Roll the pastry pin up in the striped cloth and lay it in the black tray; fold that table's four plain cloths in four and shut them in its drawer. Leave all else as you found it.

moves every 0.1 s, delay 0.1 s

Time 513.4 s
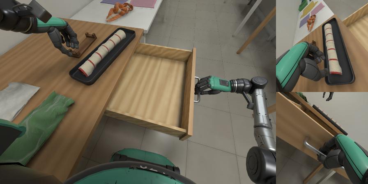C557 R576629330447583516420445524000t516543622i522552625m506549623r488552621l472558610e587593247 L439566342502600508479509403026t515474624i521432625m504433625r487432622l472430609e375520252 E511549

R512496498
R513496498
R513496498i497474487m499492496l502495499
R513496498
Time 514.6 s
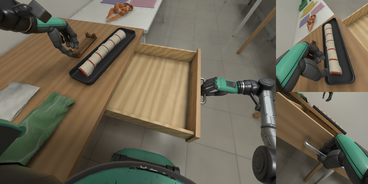C557 R582629328447583516420445524000t515543622i521553626m504548624r488552621l472559610e589592247 L439566342502600508479509403026t515474624i521432625m504433625r487432622l472430609e375520252 E511549

R501500499500500500500
hold
hold
Rt503535479i498474486m497493496r500497499l501497499
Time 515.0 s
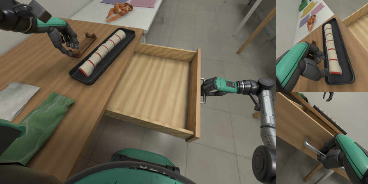C557 R582629328447583516420445523000t516543623i521552626m508548623r488551621l471558609e589592248 L439566343502600508479509403026t515474624i521432625m504433625r487432622l472430609e374520252 E511549

R500500500500500500500
hold
hold
hold
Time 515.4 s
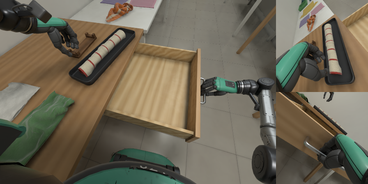C557 R581629329447583515420445523000t515543622i521551625m504547623r488551621l472558609e589591248 L439566343502600508479509403026t515474624i521432625m504433625r487432622l472430609e374520252 E511549

R500500500500500500500t504534479i498475487
Rt504533479i498476488
Rt503534479i498475487m501494496r501497499
Rt503533479
hold
R502497500500501500500t501516491i500488495m500498499r500499500l500499500
R506495500500502501500t499498500i501502501m499501501r500501500l500501500
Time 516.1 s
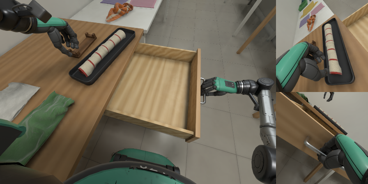C557 R581629329447583515420445523000t515543622i522552626m504546622r488549621l472558609e589592248 L439565342502600508479509403026t515474624i521432625m504433625r487432622l472430609e374520252 E511549

R507494500500502501500t499497500i500503501m499502501r500501500
Rt499497499i499503500m499503500r500502500l500501500
R505496500500501500500t499498499i500501499m500502499r500501499l500502500
Rt500498500i500502500m500501499r500501499l500503500
